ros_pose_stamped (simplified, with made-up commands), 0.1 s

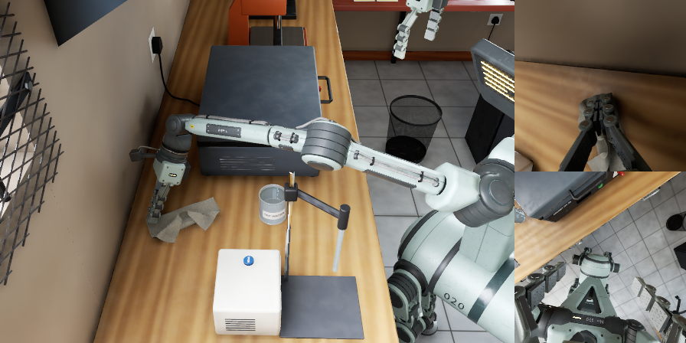R 408 11 325, 0 0 -100, 0 -100 0, 116. L 642 666 36, 0 49 -87, 91 -37 -21, 0. Camera -119 1032 932, 53 -50 -68, -69 -72 -1
right_pose: {position: {x: 0.4076, y: 0.0107, z: 0.3255}, orientation: {x: -1.000, y: 0.000, z: 0.000, w: 0.001}}
right_gripper: {position: 0.1160}
left_pose: {position: {x: 0.6420, y: 0.6657, z: 0.0362}, orientation: {x: -0.816, y: -0.520, z: -0.134, w: 0.215}}
left_gripper: {position: 0.0000}

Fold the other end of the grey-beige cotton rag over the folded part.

right_pose: {position: {x: 0.4072, y: 0.0106, z: 0.3258}, orientation: {x: -1.000, y: 0.000, z: 0.000, w: 0.001}}
left_pose: {position: {x: 0.6365, y: 0.6676, z: 0.0511}, orientation: {x: -0.810, y: -0.529, z: -0.135, w: 0.215}}
left_gripper: {position: 0.0160}
